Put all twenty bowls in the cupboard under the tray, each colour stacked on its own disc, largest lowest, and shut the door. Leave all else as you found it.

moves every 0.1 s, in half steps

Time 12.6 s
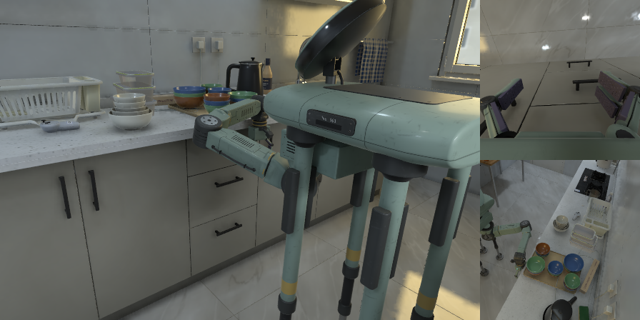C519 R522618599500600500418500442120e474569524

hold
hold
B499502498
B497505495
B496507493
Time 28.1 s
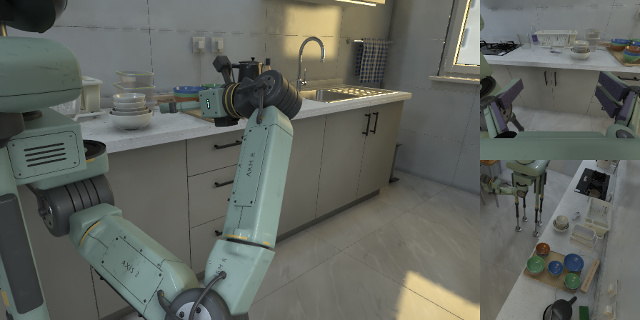C519 R474531431429519567569501573120e492589338

R526564500504508502500e447506444
R522558496504508502500e450506452
R518552494502508502500e454506460
R516544495502508502500e459504465
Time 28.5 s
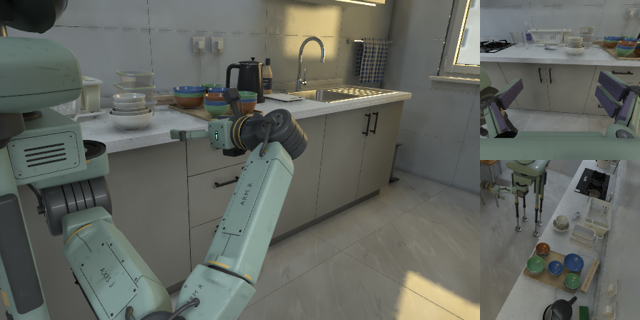C519 R479544430432515572573501569120e481591327

R512536495502506502500e465500471
R508528495502504502500e472502478
R506522495502504502500e479502486
R504514496e487502491
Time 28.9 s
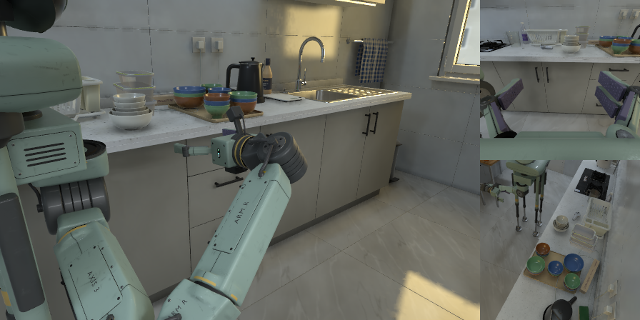C519 R481551429434512575575501566120e475592323

Re496500496
hold
hold
hold
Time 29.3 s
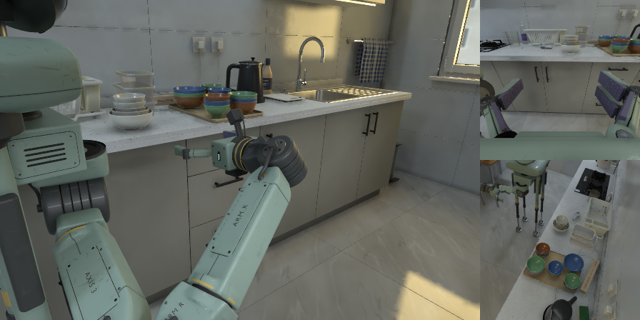C519 R481551429435512575575501566120e474592322

B500501501
B502504509
B505510523
B509516539
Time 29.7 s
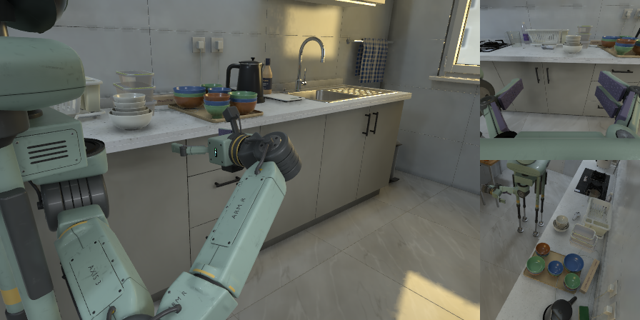C519 R477551436431512572572501569120e474592327

B512522552
B514526561
B514528565
R500500500 B514529568
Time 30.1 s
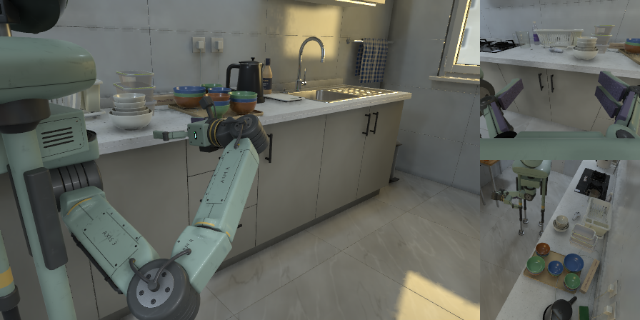C519 R456551465419512558558501581120e474592355

B514528565
B513525559
B510520547
B507514535
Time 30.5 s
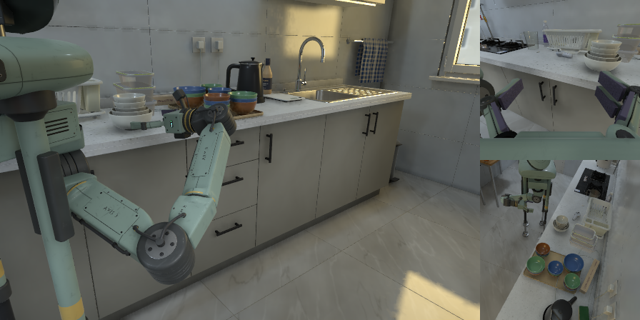C519 R435551485411512545545501589120e469592383

B505508520
hold
hold
hold
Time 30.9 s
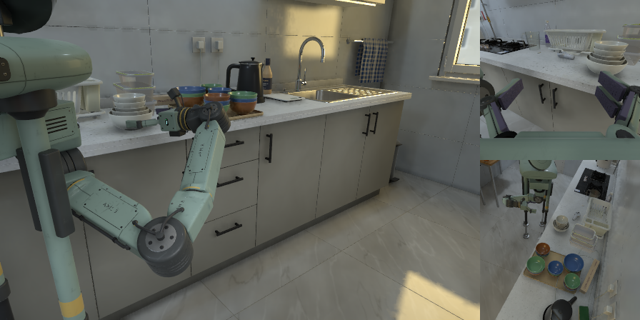C519 R430551489410512542542501591120e468592388

hold
hold
R493508507494504495460
R483518514487508487460
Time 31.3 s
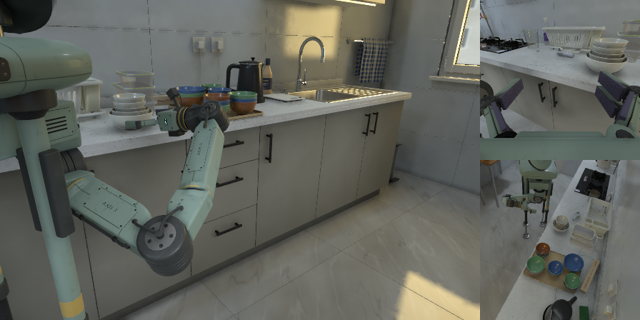C519 R429553490411516543544502590118e468591388

R474526520482510481460
R470534525478512478460
R468542527476510476460
R466548525474508476460e506422497
